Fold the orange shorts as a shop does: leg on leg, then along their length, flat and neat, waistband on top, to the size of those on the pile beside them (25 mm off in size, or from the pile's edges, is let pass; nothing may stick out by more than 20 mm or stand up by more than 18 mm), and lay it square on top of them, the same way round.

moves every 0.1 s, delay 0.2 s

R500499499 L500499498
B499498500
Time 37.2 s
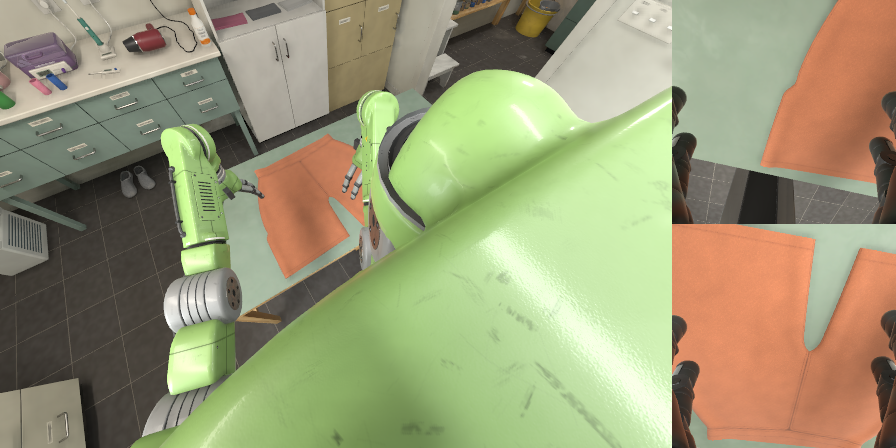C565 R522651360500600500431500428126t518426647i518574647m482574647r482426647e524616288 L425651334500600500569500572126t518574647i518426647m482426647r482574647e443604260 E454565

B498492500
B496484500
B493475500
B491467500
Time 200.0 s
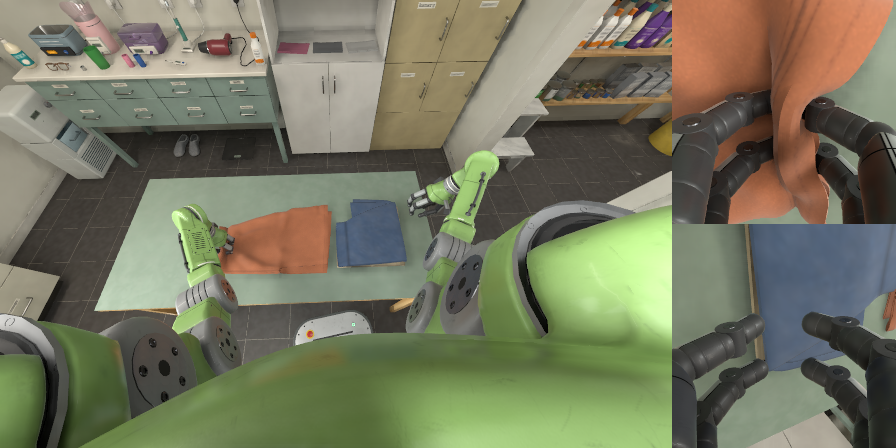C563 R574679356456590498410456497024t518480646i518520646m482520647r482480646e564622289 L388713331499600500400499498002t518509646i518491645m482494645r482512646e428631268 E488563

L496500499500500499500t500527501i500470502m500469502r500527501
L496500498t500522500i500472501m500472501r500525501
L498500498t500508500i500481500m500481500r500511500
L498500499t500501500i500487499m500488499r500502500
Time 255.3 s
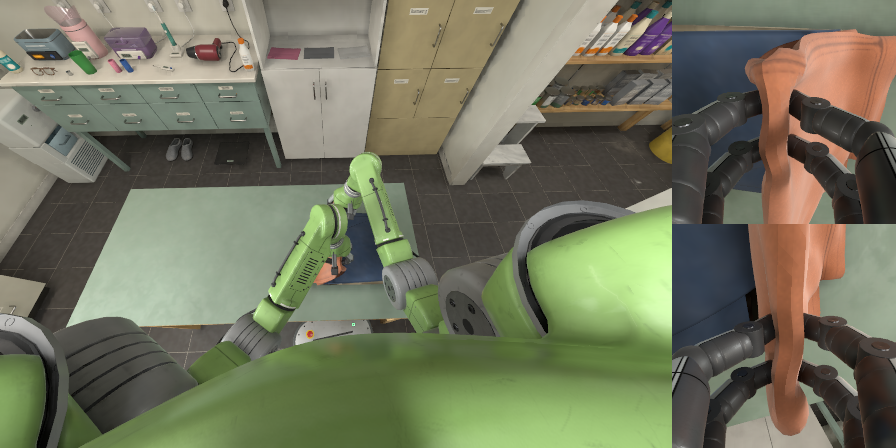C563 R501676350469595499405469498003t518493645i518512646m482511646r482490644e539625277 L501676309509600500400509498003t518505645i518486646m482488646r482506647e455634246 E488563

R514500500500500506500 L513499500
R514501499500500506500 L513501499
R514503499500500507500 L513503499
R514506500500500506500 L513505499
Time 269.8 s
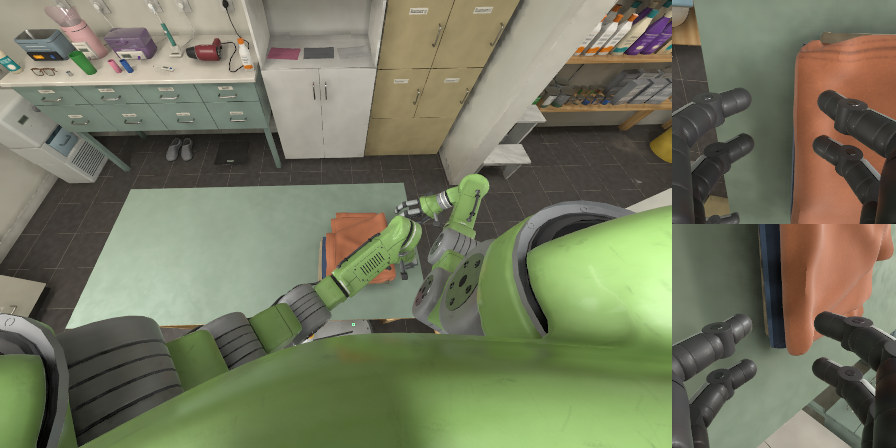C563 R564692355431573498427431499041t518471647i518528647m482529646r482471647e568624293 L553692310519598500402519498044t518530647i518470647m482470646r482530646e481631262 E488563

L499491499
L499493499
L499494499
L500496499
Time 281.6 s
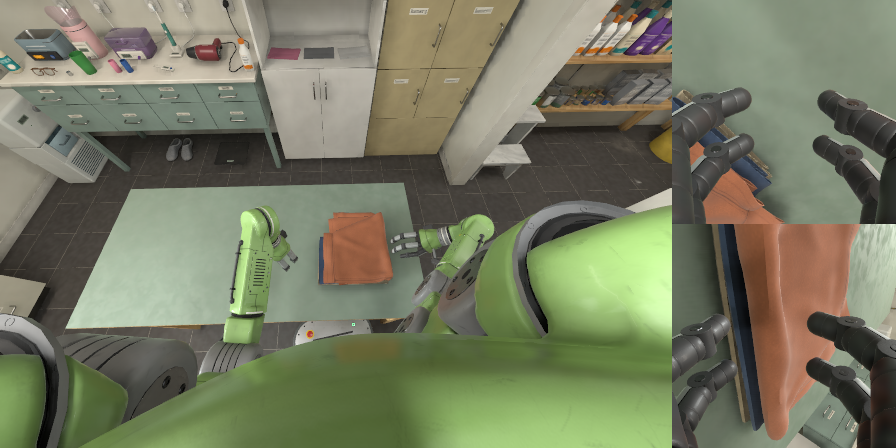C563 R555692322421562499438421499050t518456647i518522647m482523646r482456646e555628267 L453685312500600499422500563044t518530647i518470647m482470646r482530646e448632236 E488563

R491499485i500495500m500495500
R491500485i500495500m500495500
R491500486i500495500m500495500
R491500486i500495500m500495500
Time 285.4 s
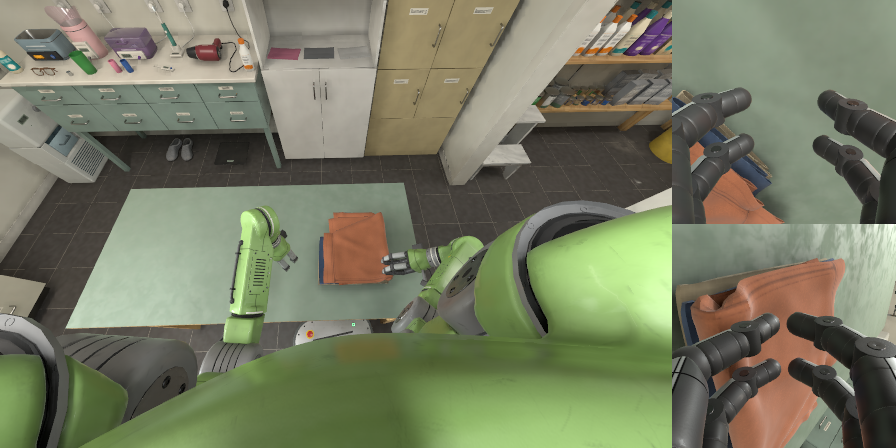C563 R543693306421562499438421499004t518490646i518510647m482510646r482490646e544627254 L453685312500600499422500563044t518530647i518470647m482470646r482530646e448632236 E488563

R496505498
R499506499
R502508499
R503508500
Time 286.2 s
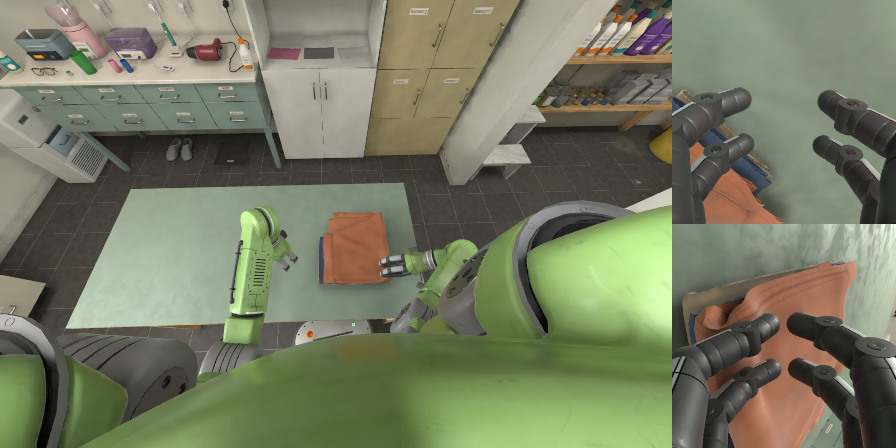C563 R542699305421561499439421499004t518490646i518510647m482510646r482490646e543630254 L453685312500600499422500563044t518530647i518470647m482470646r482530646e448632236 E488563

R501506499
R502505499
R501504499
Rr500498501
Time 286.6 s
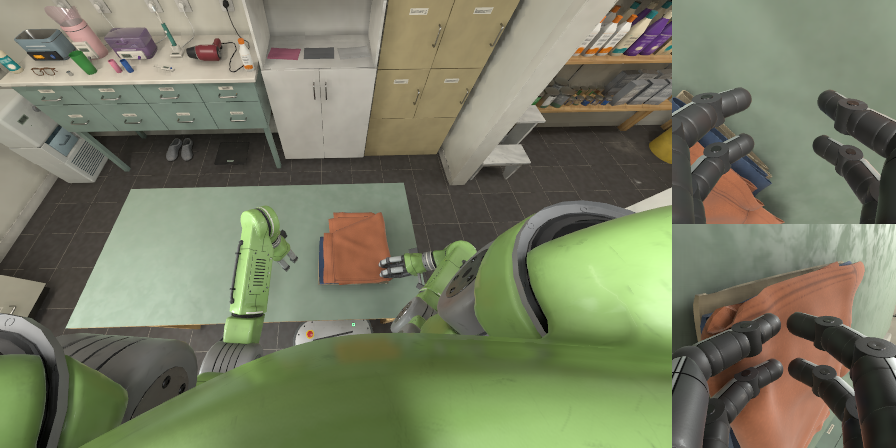C563 R543701305421561499439421499003t518491646i518510647m482510646r482492646e544631255 L453685312500600499422500563044t518530647i518470647m482470646r482530646e448632236 E488563

R500501499t500498501r500497501
Rt500497502r500497502
Rr500496502
R500499499
R500497499t500496501
R500494499r500496501
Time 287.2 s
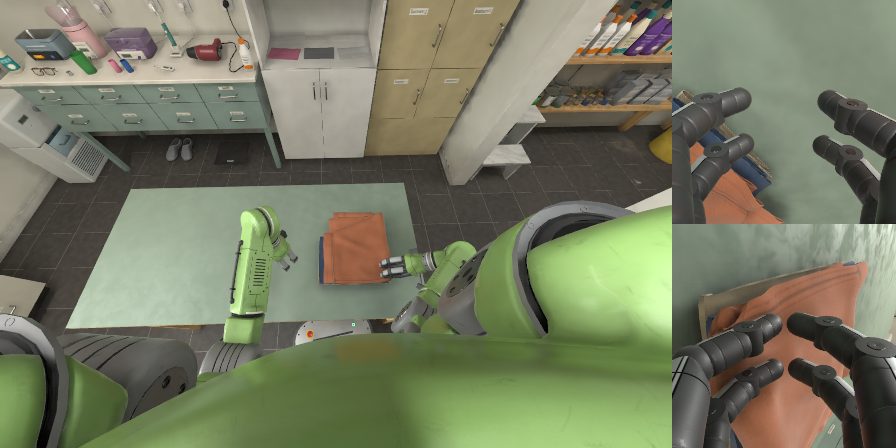C563 R543702305421562499438421499002t518492646i518510647m482510646r482491646e544631255 L453685312500600499422500563044t518530647i518470647m482470646r482530646e448632236 E488563

R500492499
R500490500
R501490500r500499500
R502490501t500501500r500501499
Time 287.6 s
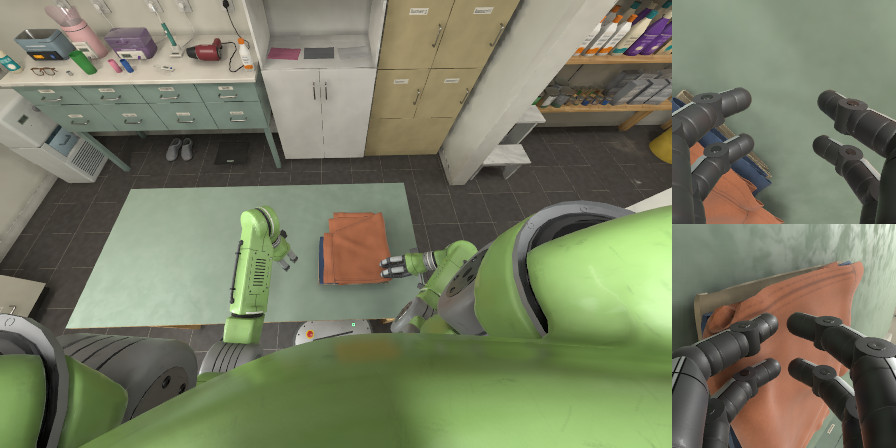C563 R543699305421562499438421499006t518488647i518510647m482510646r482488647e544630254 L453685312500600499422500563044t518530647i518470647m482470646r482530646e448632236 E488563

R503490501t500502499r500502499
R504490502
R504491501
R502492500
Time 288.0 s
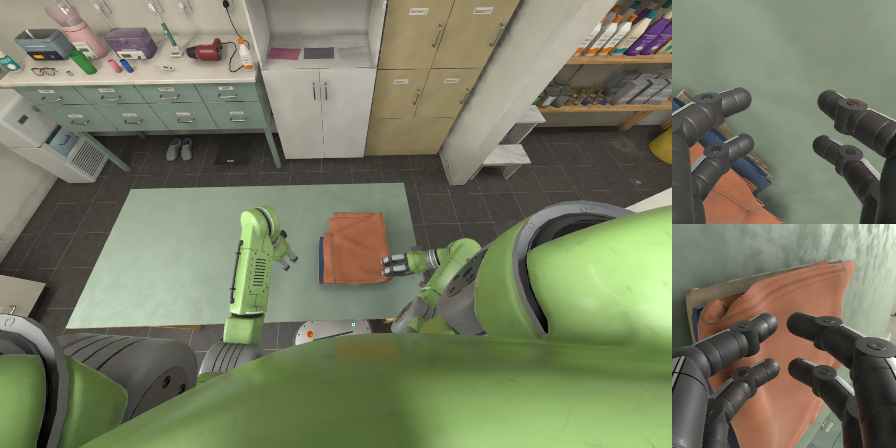C563 R544696306421562499438421499005t518489647i518510647m482510646r482489647e544628255 L453685312500600499422500563044t518530647i518470647m482470646r482530646e448632236 E488563

R502493501
R502495500
R501497500
hold
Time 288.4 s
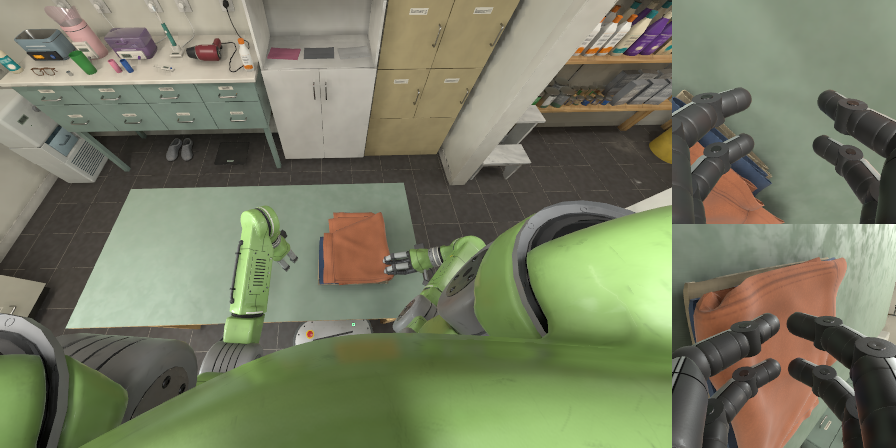C563 R546692306421562499438421499004t518490646i518510647m482510646r482489647e545626256 L453685312500600499422500563044t518530647i518470647m482470646r482530646e448632236 E488563

hold
hold
R499500503e500505500 Le500499500
R497501507
R496501509
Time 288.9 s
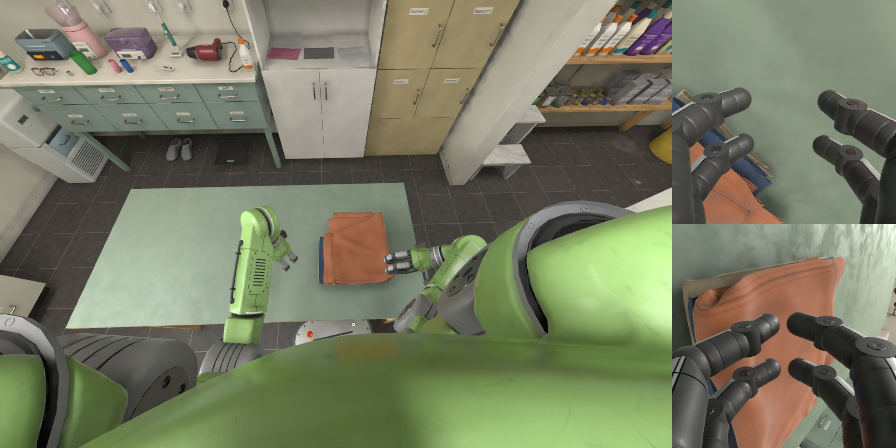C563 R546692306421562499438421499004t518490646i518510647m482510646r482489647e545626255 L453685312500600499422500563044t518530647i518470647m482470646r482530646e448632236 E488563

R496501510
R495501512
R495502512
R494502513
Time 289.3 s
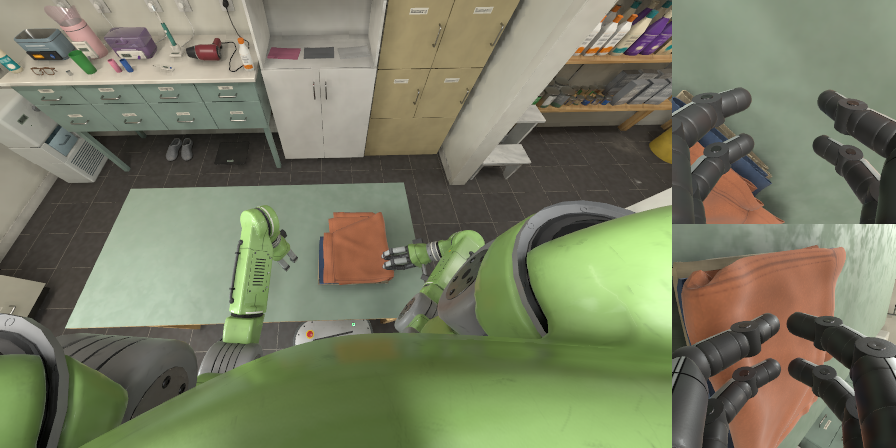C563 R544692311421562498438421499004t518490646i518510647m482510646r482489647e546628257 L453685312500600499422500563044t518530647i518470647m482470646r482530646e448631236 E488563

R495502513
R496502513
R497503514
R498503515
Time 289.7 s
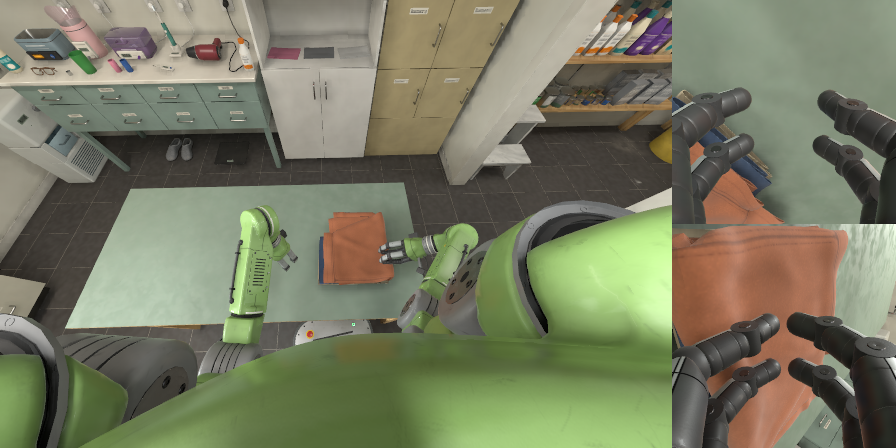C563 R542693316421561498439421499004t518490646i518510647m482510646r482489647e547629259 L453685312500600499422500563044t518530647i518470647m482470646r482530646e448631236 E488563

R499504514
R500507509
R501509505
R501511501
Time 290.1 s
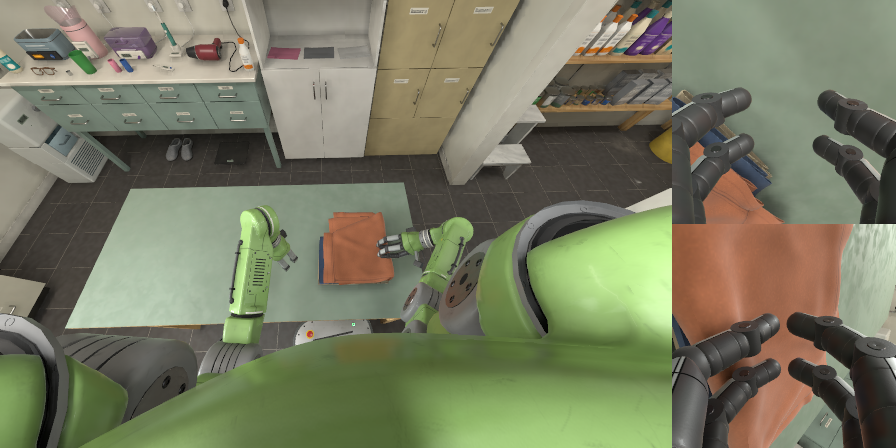C563 R541695323421561498439421499004t518490646i518510647m482510646r482489647e550631263 L453685312500600499422500563044t518530647i518470647m482470646r482530646e448631236 E488563

R501511499500500499500
R501511499
R501509499
R501505499
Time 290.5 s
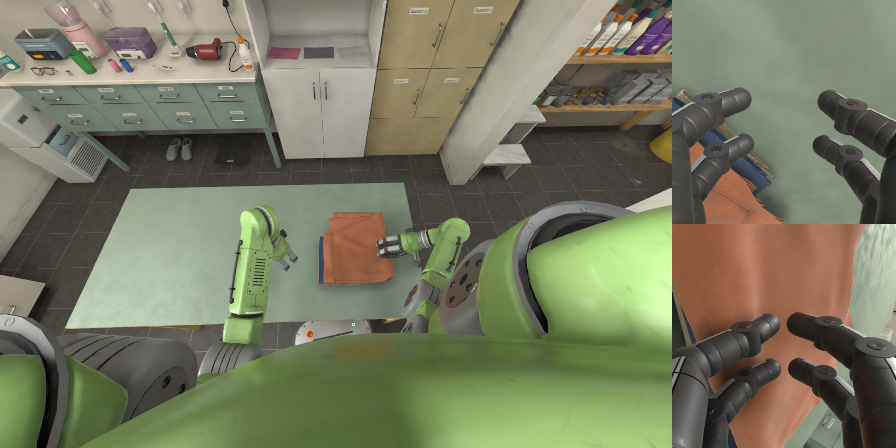C563 R542699323421562498438421499004t518490646i518510647m482510646r482490646e551632265 L453685312500600499422500563044t518530647i518470647m482470646r482530646e448631236 E488563

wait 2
Rt500500501
Rr500499501
R499496499
R499493499
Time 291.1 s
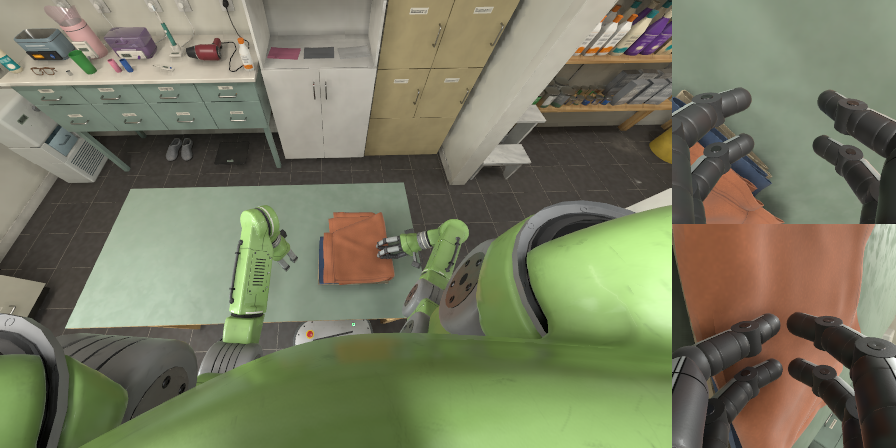C563 R542701323422562498438422499004t518490647i518510647m482510646r482491646e552633265 L453685312500600499422500563044t518530647i518470647m482470646r482530646e448631236 E488563

R500490499t500499500
R500488499
R500487501
R499488503
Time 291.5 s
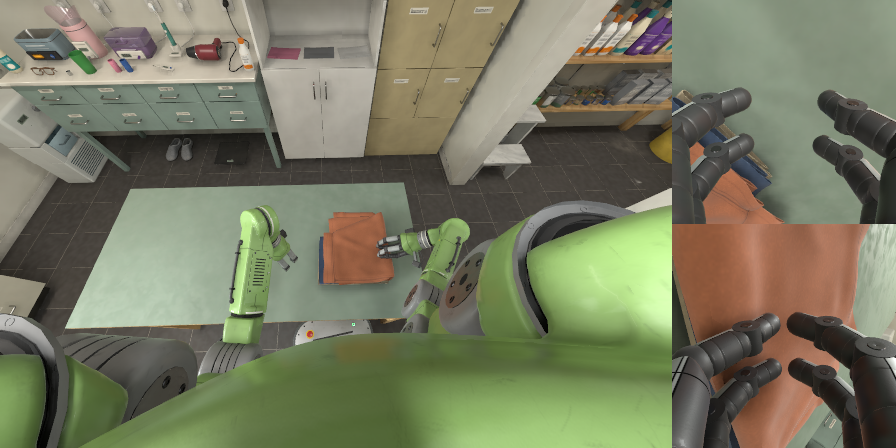C563 R542699323422562498438422499004t518490647i518510647m482510646r482490647e551632265 L453685312500600499422500563044t518530647i518470647m482470646r482530646e448631236 E488563

R499490504
R500492504
R500495502
hold
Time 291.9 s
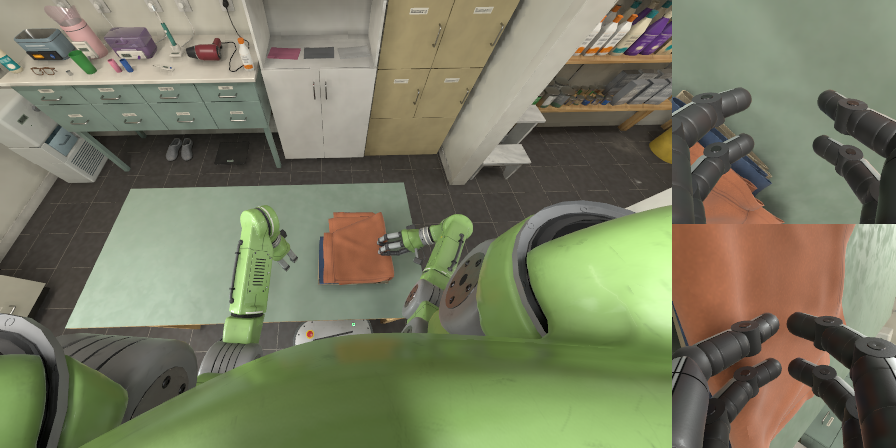C563 R542694325422562498438422499004t518490647i518510647m482510646r482490647e551630265 L453685312500600499422500563044t518530647i518470647m482470646r482530646e448631236 E488563

hold
R499499503
R499499506
R499499509
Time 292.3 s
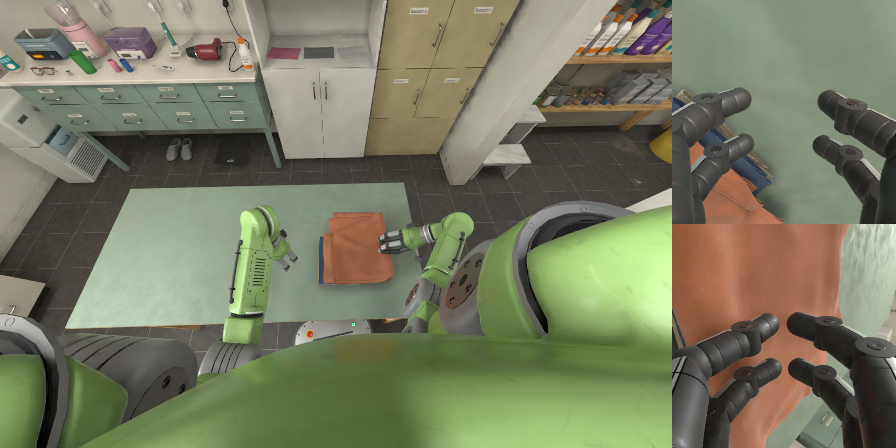C563 R542693326422562498438422499004t518490647i518510647m482510646r482490647e551630266 L453685312500600499422500563044t518530647i518470647m482470646r482530646e448631236 E488563

R499499510
R499499512
R499499512
R499499512
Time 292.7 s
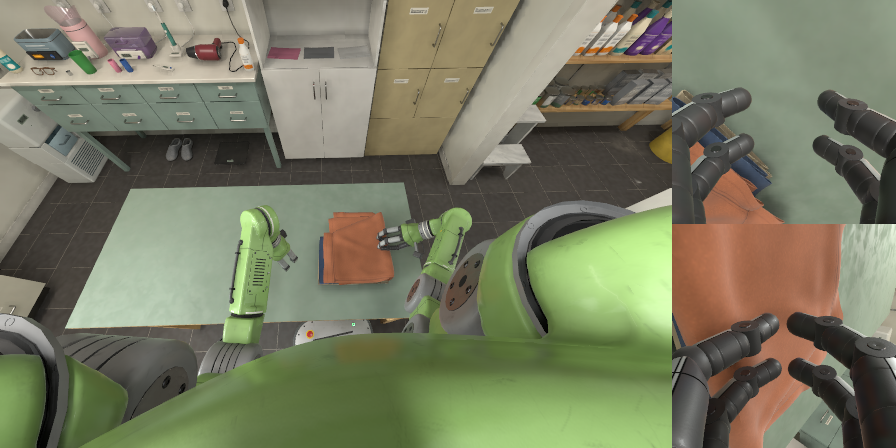C563 R541693329421562498438421499004t518490647i518510647m482510646r482490647e552630268 L453685312500600499422500563044t518530647i518470647m482470646r482530646e448631236 E488563

R499500513
R498501513
R499502513
R499503513
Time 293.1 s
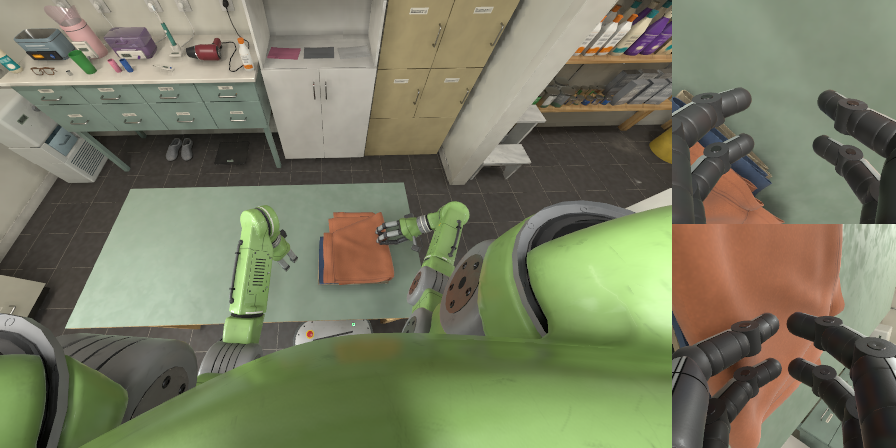C563 R541693335421562498438421499004t518490647i518510647m482510646r482490647e554630272 L453685312500600499422500563044t518530647i518470647m482470646r482530646e448631236 E488563

R500503512
R500506508
R501510502
R501511500
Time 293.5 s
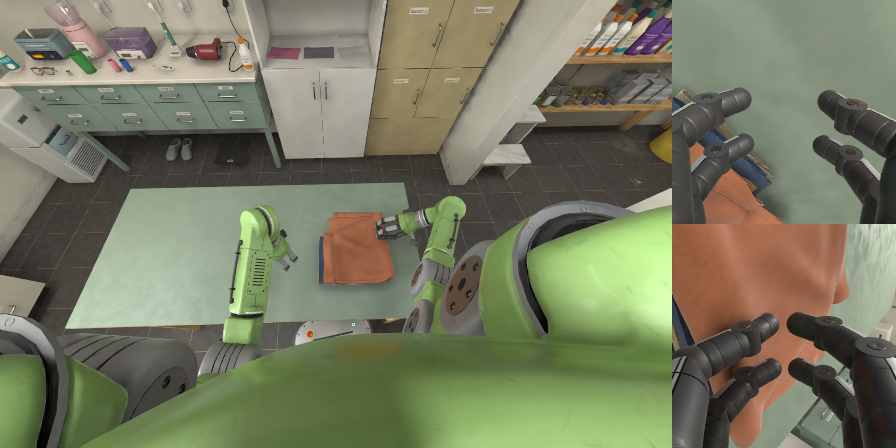C563 R541695341421562498438421499004t518490647i518510647m482510646r482490647e556630277 L453685312500600499422500563044t518530647i518470647m482470646r482530646e448631236 E488563

R501511499
R501510499
R500508499
R500505499
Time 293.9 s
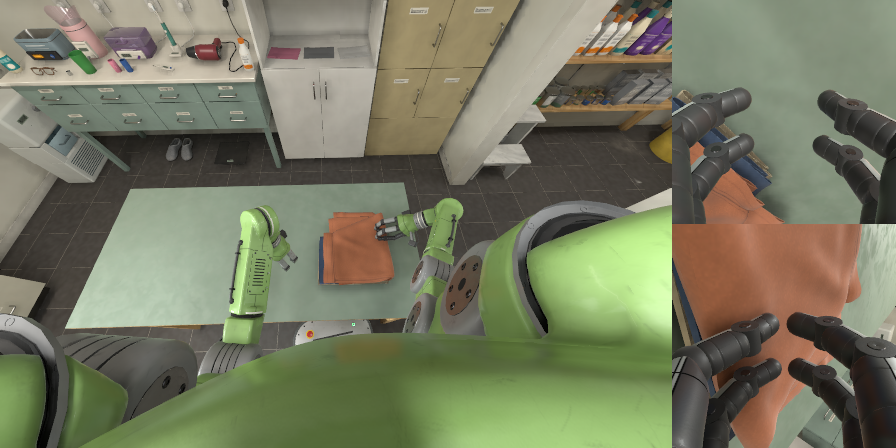C563 R541700341421562498438421499004t518490647i518510647m482510646r482490647e558631280 L453685312500600499422500563044t518530647i518470647m482470646r482530646e448631236 E488563

Rr500499500
hold
Rr500497500
R499499498r500496501
R499496498r500495501
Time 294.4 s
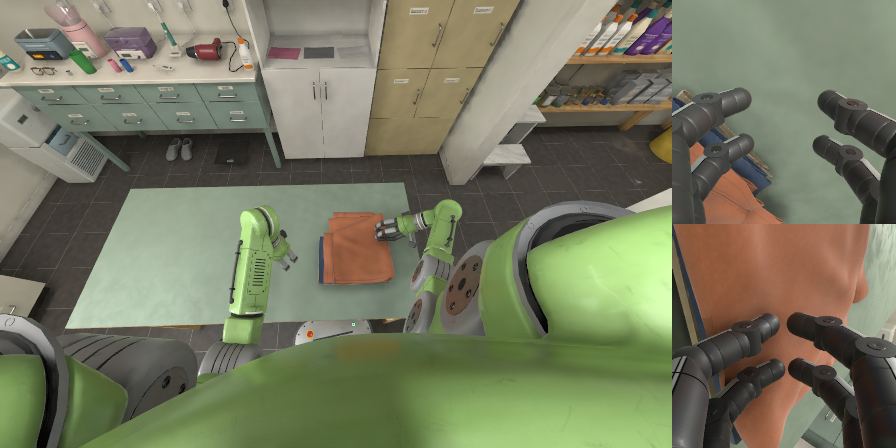C563 R542701341422562498438422499004t518490647i518510647m482510646r482493646e558632280 L453685312500600499422500563044t518530647i518470647m482470646r482530646e448631236 E488563

R499493499t500500499
R500490499r500495501
R500488499
R500488501t500500501r500500501
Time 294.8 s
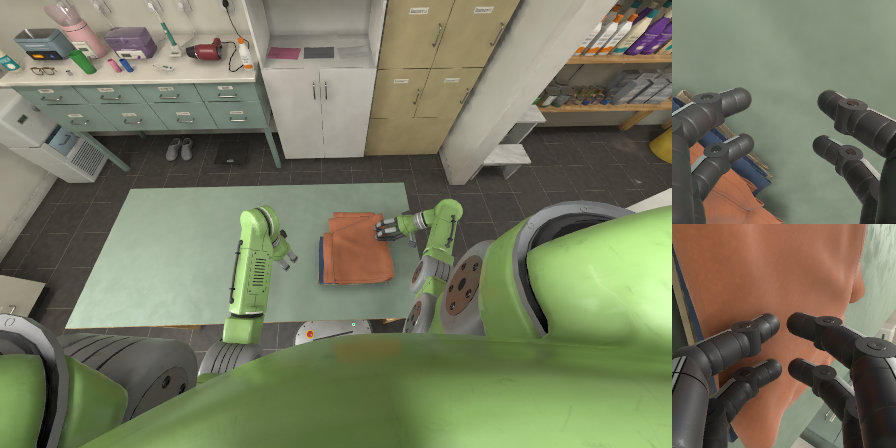C563 R541700341422562498438422499004t518490646i518510647m482510646r482490646e557631279 L453685312500600499422500563044t518530647i518470647m482470646r482530646e448631236 E488563

R499488504t500500501r500502500
R499489504
R499491503
hold
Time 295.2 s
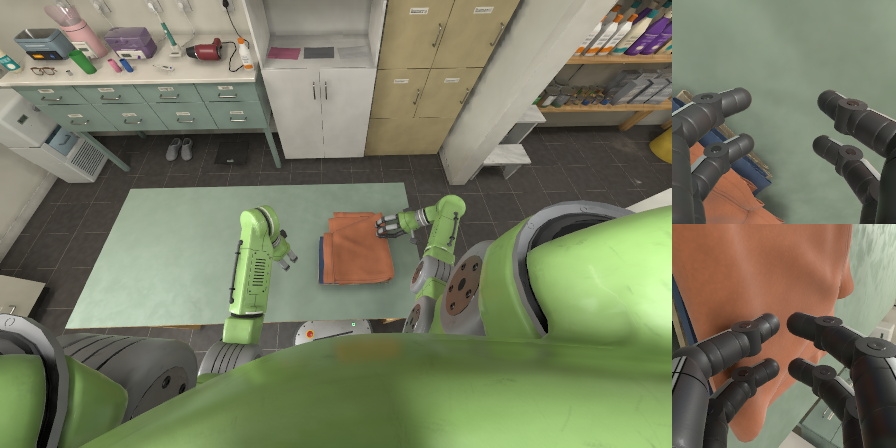C563 R542695342422562498438422499004t518490647i518510647m482510646r482489647e557630279 L453685312500600499422500563044t518530647i518470647m482470646r482530646e448631236 E488563

R500498500
hold
R500499499
hold
hold
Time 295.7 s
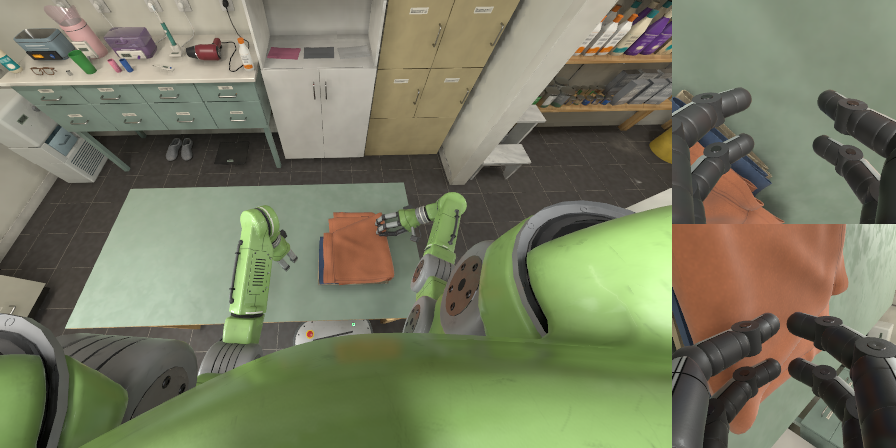C563 R541693343422562498438422499004t518490647i518510647m482510646r482490647e557629279 L453685312500600499422500563044t518530647i518470647m482470646r482530646e448631236 E488563

R499499503
R499499506
R499499509
R499499510
R498499511
R498498512
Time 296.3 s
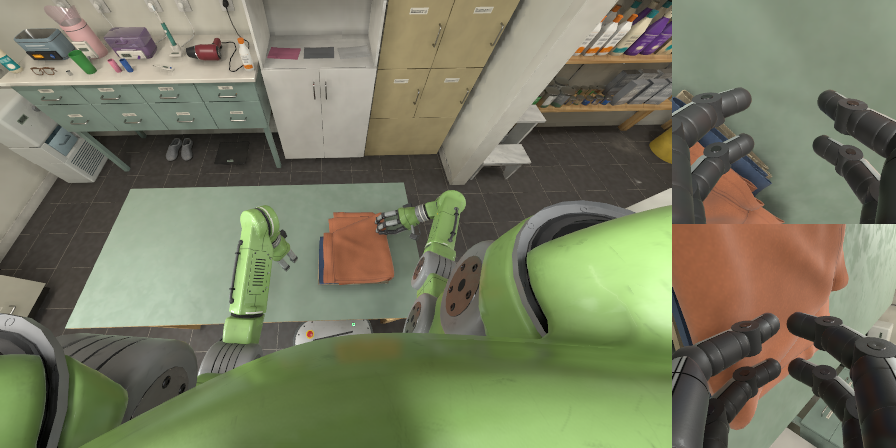C563 R541693346422562498438421499004t518490647i518510647m482510646r482490647e558629282 L453685312500600499422500563044t518530647i518470647m482470646r482530646e448631236 E488563

R498499512
R499499513
R499501512
R499502513
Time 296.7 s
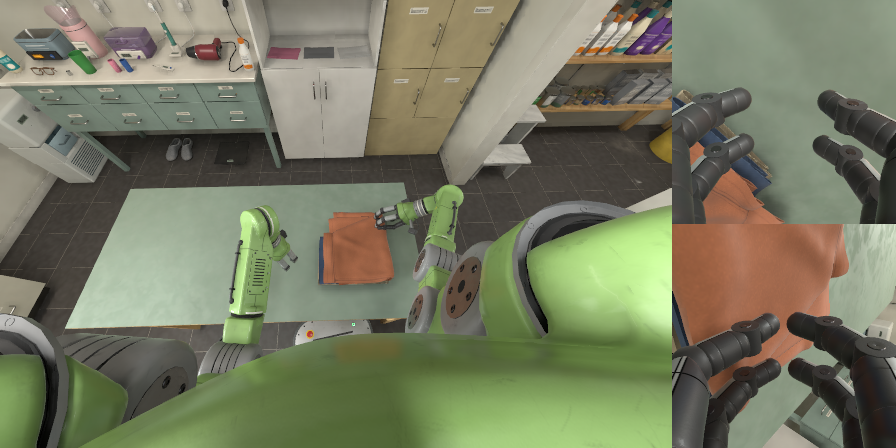C563 R541693351421562498438421499004t518490647i518510647m482510646r482490647e560628287 L453685312500600499422500563044t518530647i518470647m482470646r482530646e448631236 E488563

R499503512
R499503512
R500506507
R501510503
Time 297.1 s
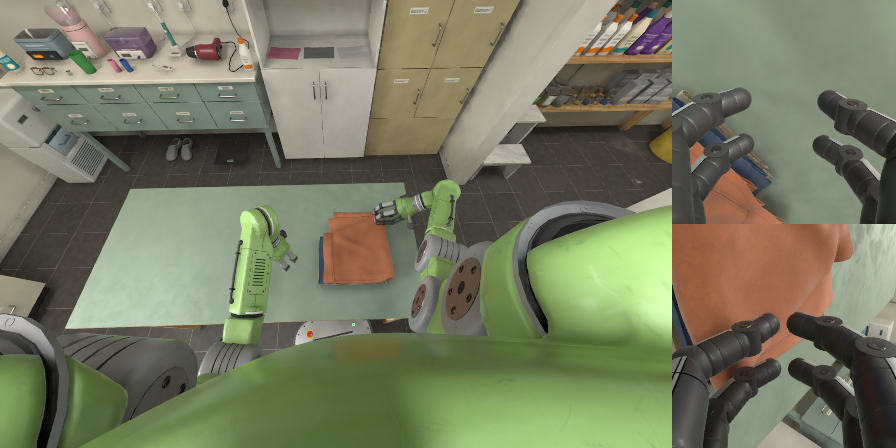C563 R540694356421562498438421499004t518490647i518510647m482510646r482490647e561627292 L453685312500600499422500563044t518530647i518470647m482470646r482530646e448631236 E488563

R501511500
R501510499
R501509498
R500508499
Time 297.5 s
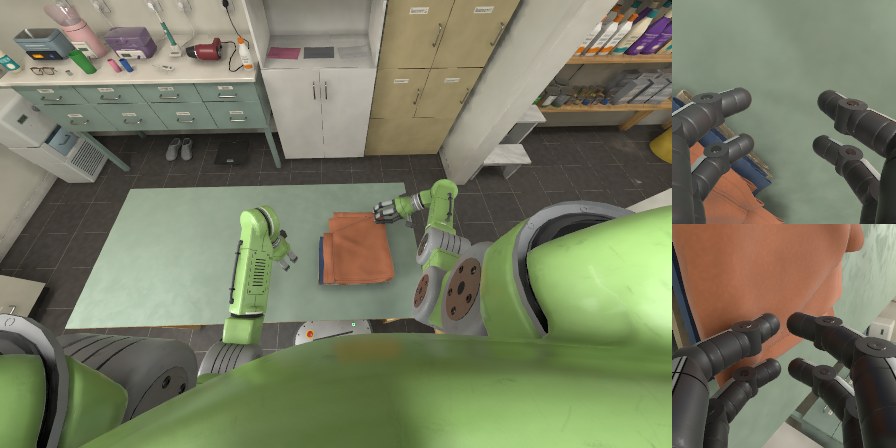C563 R541698359421562498438421499004t518490647i518510647m482510646r482490647e562626295 L453685312500600499422500563044t518530647i518470647m482470646r482530646e448631235 E488563

R500505499
hold
hold
hold
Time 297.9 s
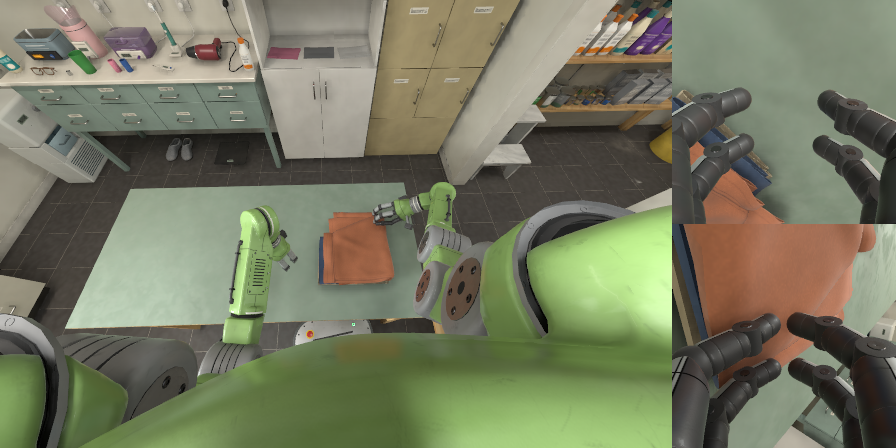C563 R541701359421562498438421499003t518491647i518510647m482510646r482490647e563627297 L453685312500600499422500563044t518530647i518470647m482470646r482530646e448631236 E488563

R499496499
R499492499t500498500
R500489499
R500488499t500499500
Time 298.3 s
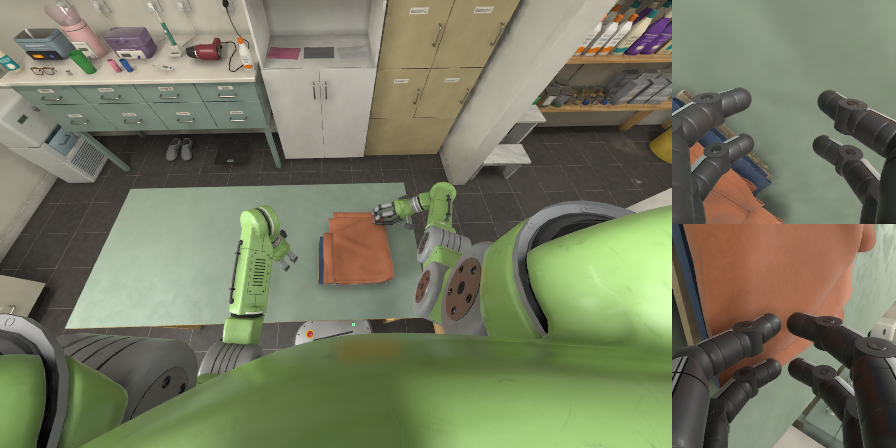C563 R541700359422562498438422499004t518490647i518510647m482510646r482490647e563627296 L453685312500600499422500563044t518530647i518470647m482470646r482530646e448631236 E488563

R499487501
R499488503t500501500
R499490504
R500491504
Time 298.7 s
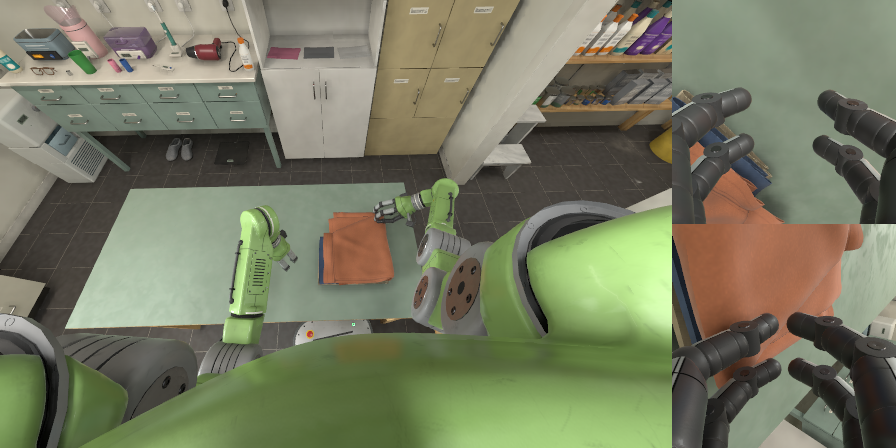C563 R541696359422562498438422499005t518489647i518510647m482510646r482490647e562626295 L453685312500600499422500563044t518530647i518470647m482470646r482530646e448631236 E488563

hold
R499497499
hold
hold
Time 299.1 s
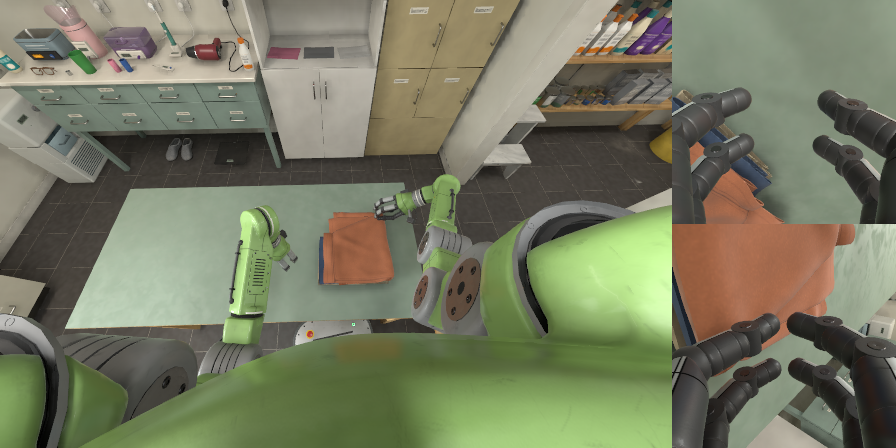C563 R541693360422562498438422499004t518490646i518510647m482510646r482490647e562625296 L453685312500600499422500563044t518530647i518470647m482470646r482530646e448631235 E488563

hold
hold
R506498497500500501500t500494500i500506500m500505500r500494500
R513497494500500502500t500488500i500511500m500511500r500489500
R518497491500500502500t500484500i500516500m500516500r500484500
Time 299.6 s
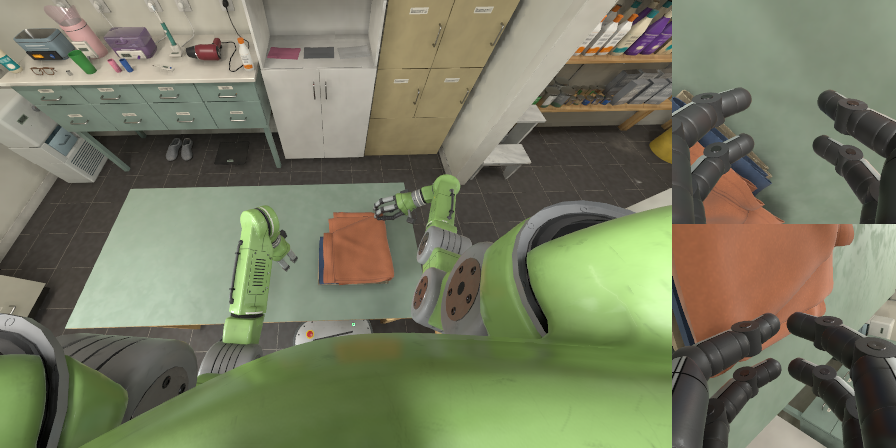C563 R541693360421562498438421499004t518490646i518510647m482510646r482490647e563625296 L453685312500600499422500563044t518530647i518470647m482470646r482530646e448631236 E488563

R519497490500500502500t500483500i500518500m500518500r500482500
R520496490500500503500t500482500i500519500m500519500r500481500
R521496489500500503500t500482500i500519500m500519500r500481500
R521496489500500503500t500483500i500518500m500518500r500482500
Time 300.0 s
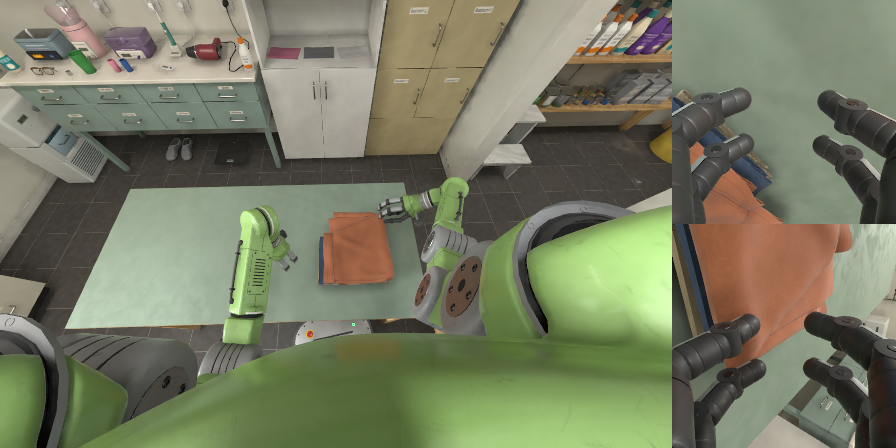C563 R547692358420560498440420499034t518474647i518524647m482525646r482475647e565624295 L453685312500600499422500563044t518530647i518470647m482470646r482530646e448631235 E488563

R522497488500500503500t500489500
R523496487500500503500
R523497485500499504500
R516500480500499505500
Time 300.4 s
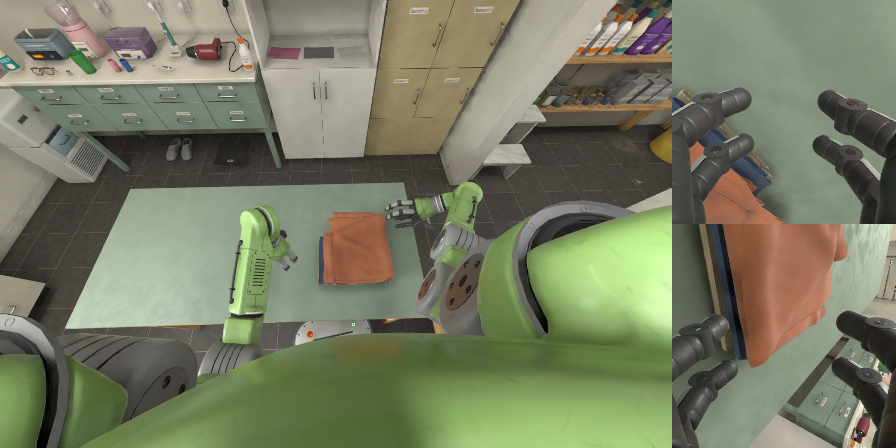C563 R556691354417556499444417499076t518454647i518545647m482545647r482455647e571623296 L453685312500600499422500563044t518530647i518470647m482470646r482530646e448631236 E488563

R509503475500500506500
R504505470500500506500
R504504469500500506500
R503504470500500507500
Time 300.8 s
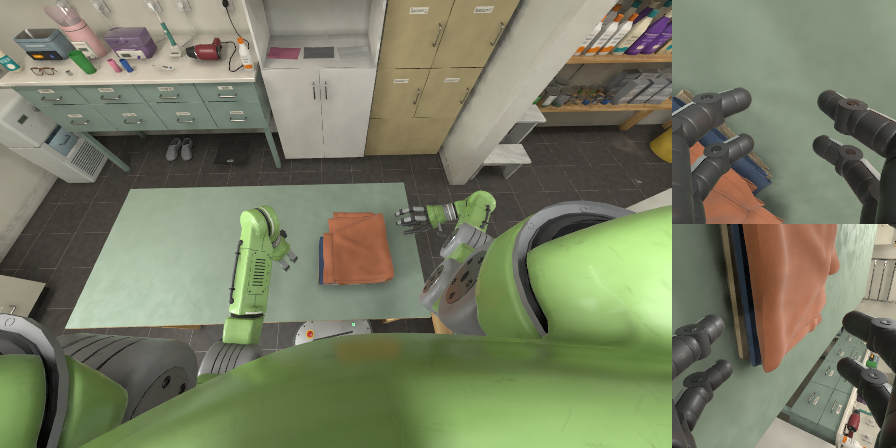C563 R563691346413550498450413499080t518452647i518548647m482548647r482452647e576622294 L453685312500600499422500563044t518530647i518470647m482470646r482530646e448631235 E488563

R504505471499499507500
R504505471499499507500
R504505471500500507500
R504505472500500506500
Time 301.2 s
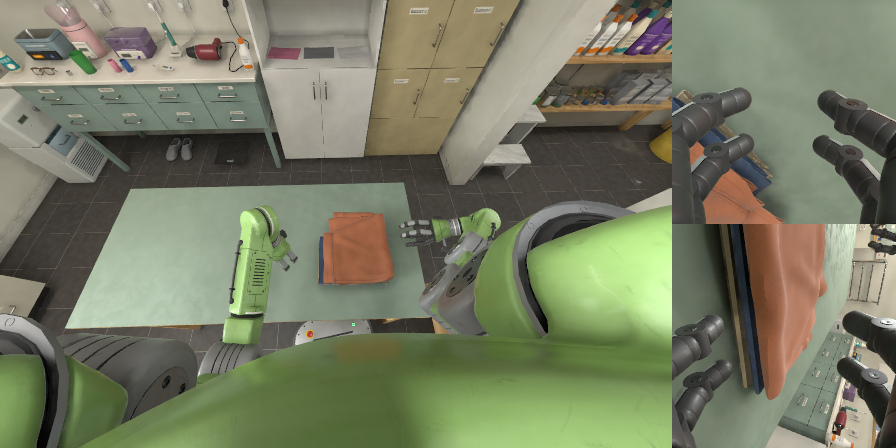C563 R565693334409541499459409499080t518452647i518548647m482548647r482452647e578623290 L453685312500600499422500563044t518530647i518470647m482470646r482530646e448631236 E488563

R504504473500499506500
R504504474500499506500
R503504476500500506500
R503503478500500505500
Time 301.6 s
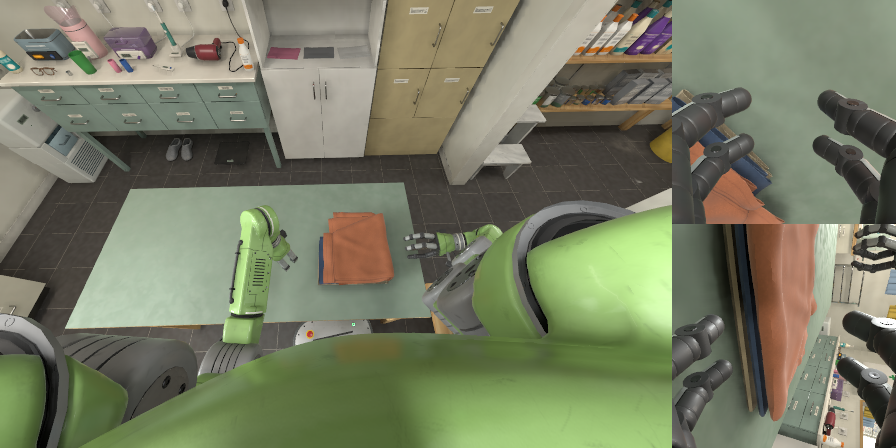C563 R567695323405533498467405499080t518452647i518548647m482548647r482452647e582623287 L453685312500600499422500563044t518530647i518470647m482470646r482530646e448631236 E488563

R503503478500499504500
R503503480500499504500
R502503482499500504500
R501501489500500502500
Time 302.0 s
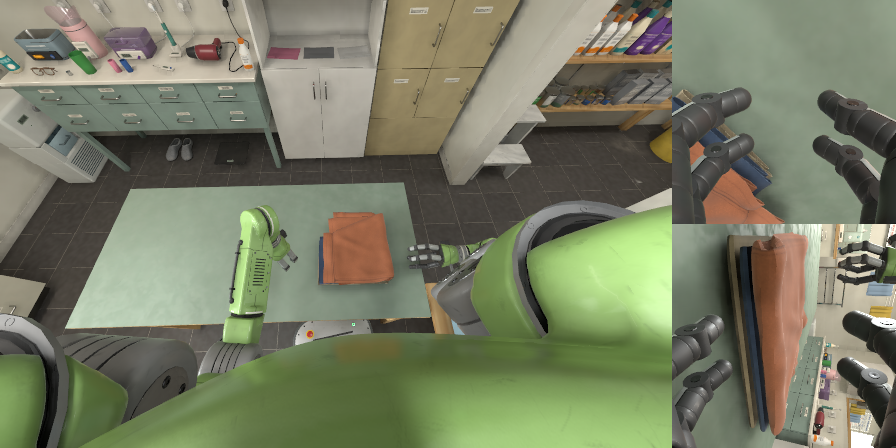C563 R569697314403525499475403499080t518452647i518548647m482548647r482452647e587623285 L453685312500600499422500563044t518530647i518470647m482470646r482530646e448631236 E488563

hold
R499499498
hold
hold
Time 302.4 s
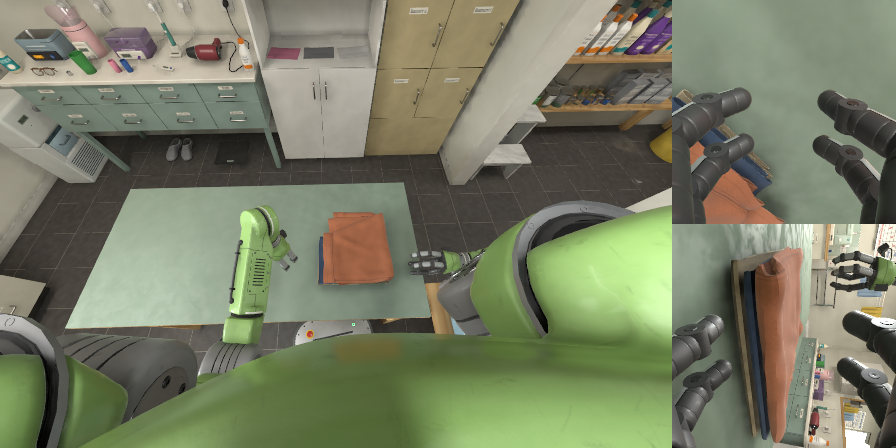C563 R569697309402521499479402499080t518452647i518548647m482548647r482452647e590624284 L453685312500600499422500563044t518530647i518470647m482470646r482530646e448631236 E488563

R498498499500500499500t500503500i500498500m500497500r500502500e494502497
R497496498500500498500t500505500i500495500m500495500r500505500
R496495498500500497500t500505500m500495500
R496495498500500496500t500504500i500495500m500495500r500505500
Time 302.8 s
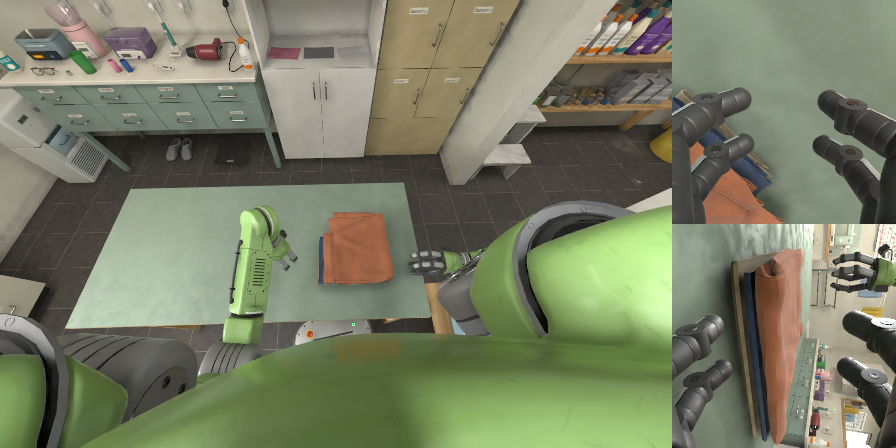C563 R569698309402522498478402500079t518452647i518548647m482547647r482452647e589624283 L453685312500600499422500563044t518530647i518470647m482470646r482530646e448631236 E488563

R496494498500500496500t500504500i500495500m500495500r500505500
R495494497500500496500t500504500i500495500m500495500r500505500
R495494497500500497500t500505500i500495500m500495500r500505500
R495494497500500497500t500505500i500495500m500495500r500505500
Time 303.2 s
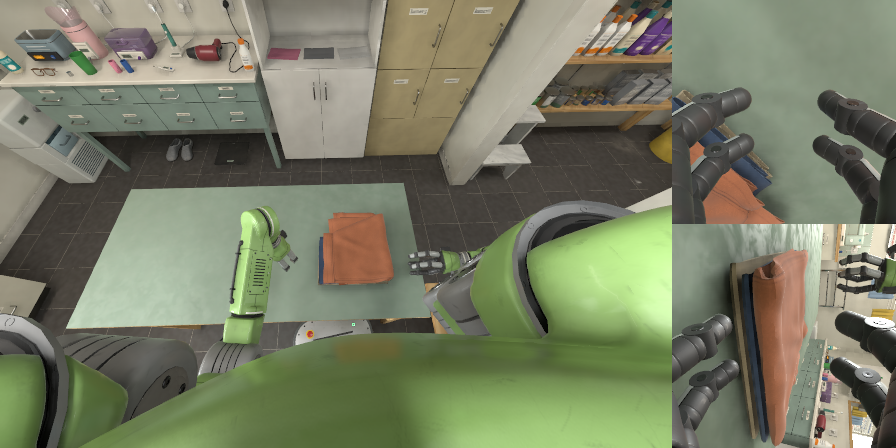C563 R568696309404528498472404500066t518459647i518541647m482541647r482459647e582623280 L453685312500600499422500563044t518530647i518470647m482470646r482530646e448632236 E488563

R496493498500500496500t500505500i500495500m500495500r500505500
R495493498500500496500t500505500i500495500m500495500r500505500
R495493497500500496500t500505500i500495500m500495500r500505500
R494493497501500496500t500505500i500495500m500495500r500505500
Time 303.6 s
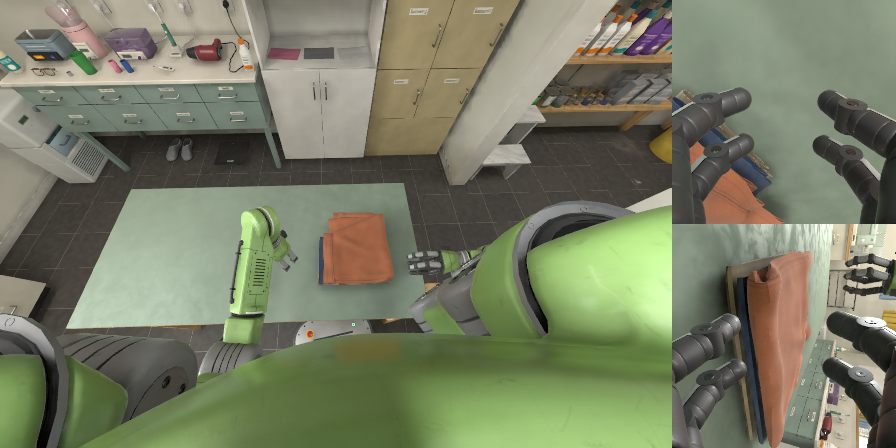C563 R567694308406534498466406500055t518465647i518536647m482535647r482464647e577621277 L453685312500600499422500563044t518530647i518470647m482470646r482530646e448632236 E488563

R495492497501500495500t500505500i500495500m500495500r500505500
R495492497500499495500t500505500i500495500m500495500r500505500
R495493497500499495500t500505500i500495500m500495500r500506500
R494494497500500496500t500505500i500494500m500495500r500506500
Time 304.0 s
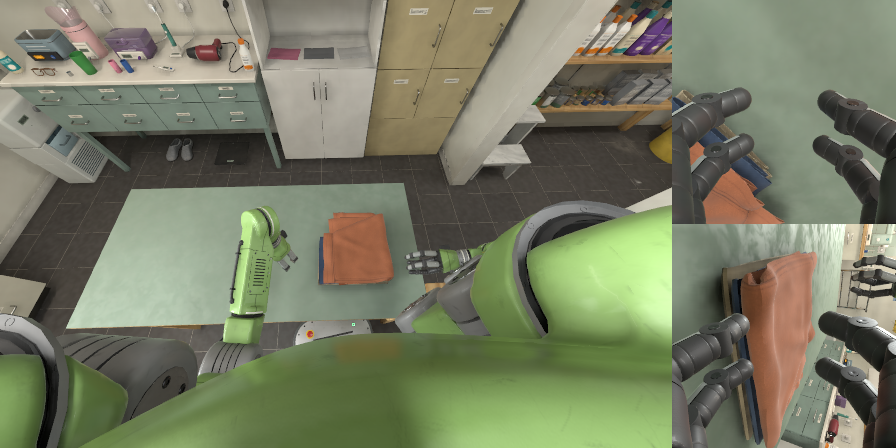C563 R565691307408540499460408499043t518471647i518530647m482530647r482470647e571619273 L453685312500600499422500563044t518530647i518470647m482470646r482530646e448632236 E488563

R491496497500500496500t500505500i500494500m500495500r500506500e483502490
R488498497500500496500t500505500i500494500m500495500r500506500
R486501497500500496500t500505500i500494500m500495500r500506500
R486501497500500496500t500505500i500494500m500495500r500506500
